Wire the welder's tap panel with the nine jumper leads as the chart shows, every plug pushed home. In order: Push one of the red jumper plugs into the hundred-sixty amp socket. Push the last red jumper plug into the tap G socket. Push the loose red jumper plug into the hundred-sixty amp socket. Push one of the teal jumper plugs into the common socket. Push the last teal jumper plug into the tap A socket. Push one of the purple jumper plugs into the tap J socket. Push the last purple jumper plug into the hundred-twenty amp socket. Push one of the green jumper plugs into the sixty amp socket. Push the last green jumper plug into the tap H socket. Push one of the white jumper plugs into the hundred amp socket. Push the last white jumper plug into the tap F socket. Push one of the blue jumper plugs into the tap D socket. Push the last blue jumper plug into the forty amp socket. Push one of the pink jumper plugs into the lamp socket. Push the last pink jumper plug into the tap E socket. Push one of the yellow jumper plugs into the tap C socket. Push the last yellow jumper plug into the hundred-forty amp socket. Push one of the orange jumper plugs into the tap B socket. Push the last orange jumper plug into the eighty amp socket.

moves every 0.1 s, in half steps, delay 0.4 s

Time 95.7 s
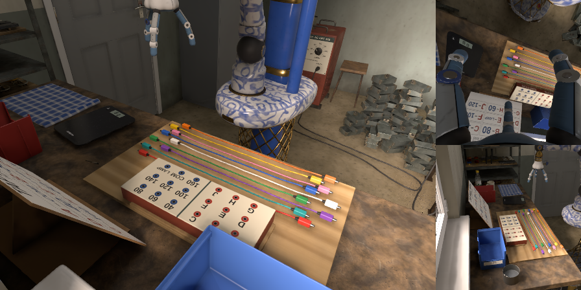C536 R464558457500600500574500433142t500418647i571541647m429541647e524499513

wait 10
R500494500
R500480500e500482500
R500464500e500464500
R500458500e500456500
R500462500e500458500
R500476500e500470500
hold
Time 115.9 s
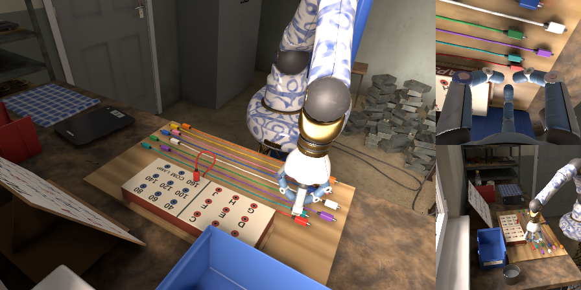C536 R547615355500600500564500423016t500484632i514508633m487508632e561506421

R500520500t500504500m504498500
R504514498t500504500i496498500m504498500
R508506496i498499500m502499500
R518506490t500502498i498499499m503498497
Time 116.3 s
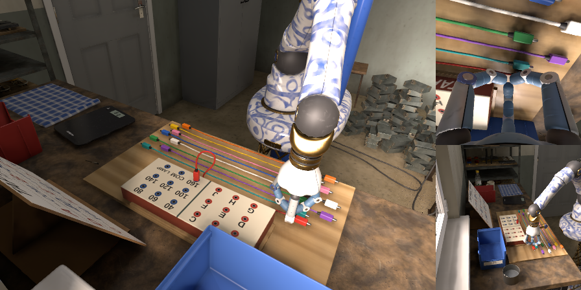C536 R546624356500600500563500423002t500491632i508505632m492504632e560509418

R528506482t500503498i498499499m504498497
R534506478
R534506480
R534506482
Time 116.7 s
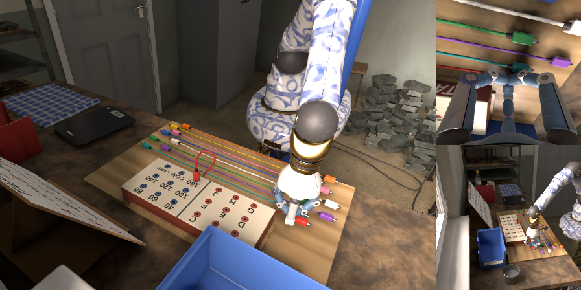C536 R547625355500600500563500423000t500491633i506502631m493504633e561510417

R534506482
R536506480
R534506482t500503499i498501500
R522506488
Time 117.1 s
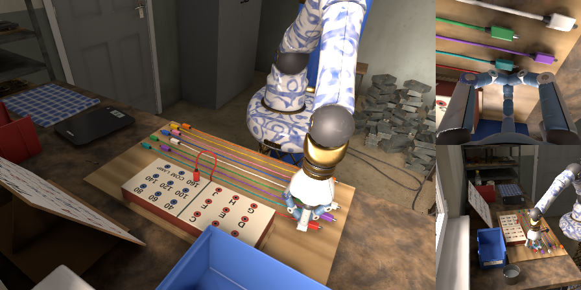C536 R553625351500600500563500423000t500491632i506502631m493503633e564512415

Rt500502499
hold
hold
R504488498498502498500t500501499i499502500m502499498
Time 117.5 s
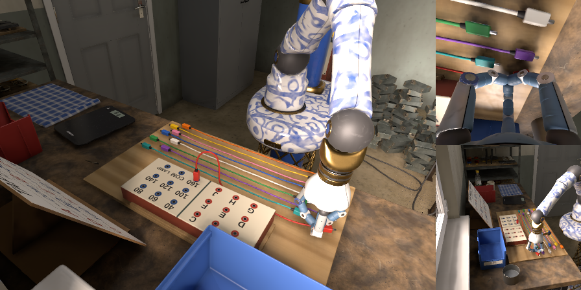C536 R559625348500600500563500423000t500492632i506502631m493504633e566514413

R504472500498506492500t500497500i503504501m498501499
R498466502498518482500t500493500i507506501m494504500
R496472502496526472500t500492500i508506501m493505500
R494478500494532464500i506504501m494504501
R496484500494536458500
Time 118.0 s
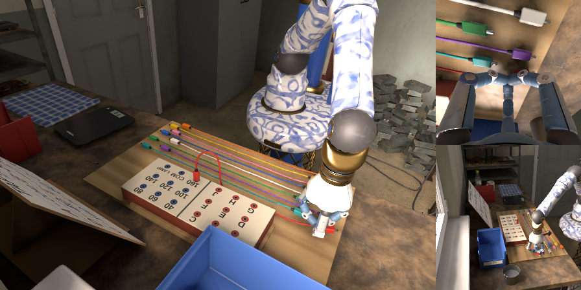C536 R560622348503600499562498421001t500491632i507504632m493504632e565512415

R494486502492538456500i501500500
R494490502492538456500i500499500e446496516
R496492502494534462500t500501500
R496494500496528468500
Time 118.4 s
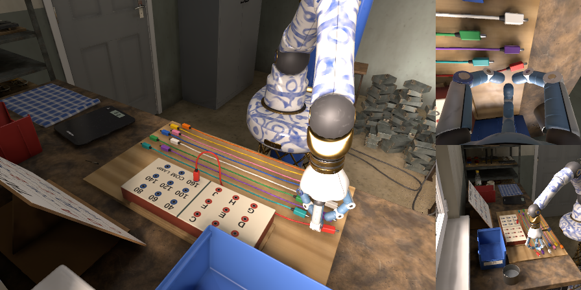C536 R560617348523597494543484411017t500483632i514509633m487508632e555509418

R498496502496520474500
R498498502496514482500
R500498502498508490500
R500498500500504494500
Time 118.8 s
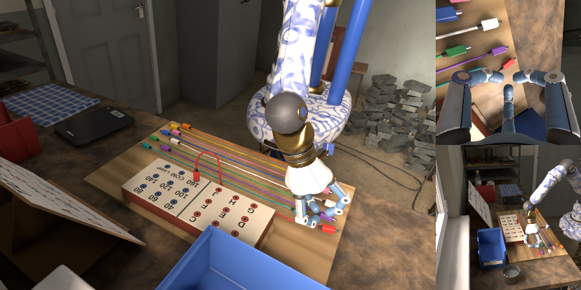C536 R560615348546586481512472405017t500483632i514508633m486508633e545509421

hold
hold
hold
R510520504500492500500
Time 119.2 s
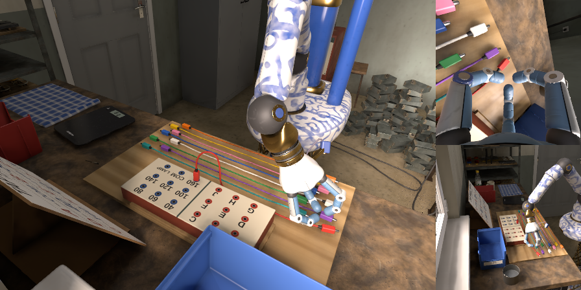C536 R560614348554580474499470405017t500484632i514508633m486508633e541509422

R518538506500484500500
R516540502500488500500
R510534500
R504526500
